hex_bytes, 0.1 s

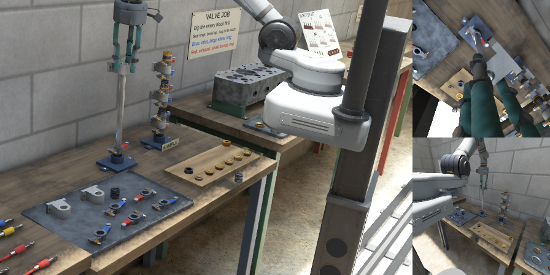R -198 465 1694, -2 100 0, -83 -2 56, 43. Base. Camera 812, 4 37 93, 99 -12 0

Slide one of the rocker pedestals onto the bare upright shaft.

8007F98AA76F7F97FDB20800800800
